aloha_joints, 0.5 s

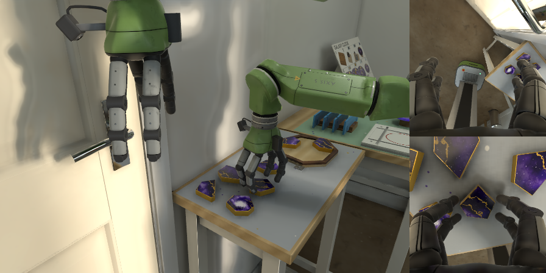R joints 8 -6 52 49 141 117 -97, 514 -262 29, 0 0 -100, -65 -76 0, 62, tips 18 -39 147, 18 39 147, -18 40 147, -18 -39 147. L joints -14 44 49 17 124 143 -118, 646 51 293, 0 0 -100, 24 -97 0, 126, tips 18 74 147, 18 -74 147, -18 -74 147, -18 74 147. Torso joints 761. Base. Camera 481 375 432, 25 -88 -41, -97 -26 -2
[-0.251, 0.774, 0.860, 0.292, 2.168, 2.493, -2.054, 1.00, 0.018, 0.074, 0.147, 0.018, -0.074, 0.147, -0.018, -0.074, 0.147, -0.018, 0.074, 0.147, 0.147, -0.106, 0.910, 0.861, 2.455, 2.043, -1.690, 0.49, 0.018, -0.039, 0.147, 0.018, 0.039, 0.147, -0.018, 0.040, 0.147, -0.018, -0.039, 0.147, 0.761, 0.000, 0.000, 0.000]

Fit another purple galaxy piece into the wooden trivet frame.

[-0.251, 0.774, 0.861, 0.292, 2.168, 2.493, -2.054, 1.00, 0.018, 0.074, 0.147, 0.018, -0.074, 0.147, -0.018, -0.074, 0.147, -0.018, 0.074, 0.147, 0.146, -0.093, 0.878, 0.856, 2.476, 2.004, -1.666, 0.34, 0.018, -0.028, 0.147, 0.018, 0.030, 0.147, -0.018, 0.030, 0.147, -0.018, -0.030, 0.147, 0.761, 0.000, 0.000, 0.000]
